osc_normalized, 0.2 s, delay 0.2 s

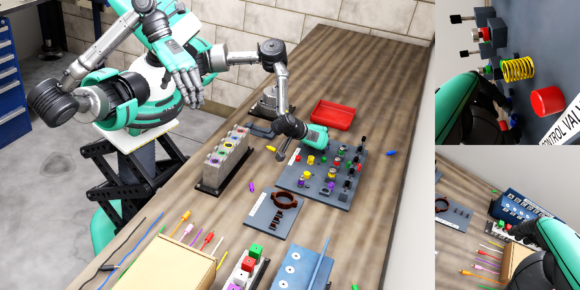R 430 -253 1239, 0 0 -100, 100 0 0, 96, tips 15 -12 123, 21 106 124, 4 106 125, -13 107 122, -28 104 102. L 604 268 905, -21 76 -62, -97 -26 1, 12, tips 15 -28 124, 15 -66 126, 7 -43 74, -10 -40 66, -21 -39 60. Base. Camera 1051 -952 1744, -48 67 -57, 78 62 7

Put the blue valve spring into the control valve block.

[0.000, 0.000, 0.000, 0.000, 0.000, 0.000, -1.00, 0.000, 0.000, 0.000, 0.000, 0.000, 0.000, 0.000, 0.000, 0.000, 0.000, 0.000, 0.000, 0.000, 0.000, 0.000, 0.000, 0.000, 0.000, 0.000, 0.000, 0.000, 0.75, 0.000, 0.000, 0.000, -0.001, 0.009, 0.000, 0.000, 0.000, 0.000, 0.000, 0.000, 0.000, 0.000, 0.000, 0.000, 0.000, 0.000, 0.000]
